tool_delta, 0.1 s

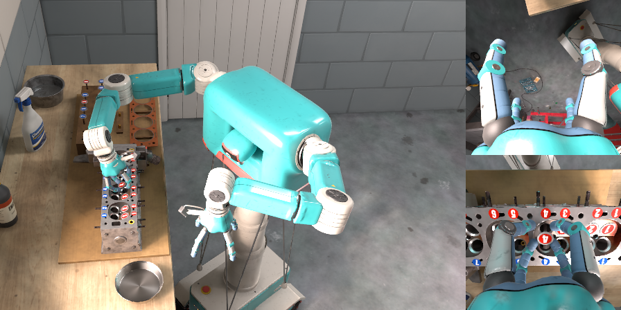R -276 1282 1217, 30 95 4, -57 21 -80, 37, tips 0 -25 123, 23 0 123, 0 25 123, -22 0 123. L 37 1130 878, 0 100 0, -66 0 75, 126, tips 0 73 123, 73 0 123, 0 -73 123, -73 0 123. Base. Camera 1441, 5 68 73, 100 -8 0

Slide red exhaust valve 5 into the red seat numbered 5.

R500501501500500500509t500495499i507500500m500504500r493500500 L500500500500500500500 B500500500
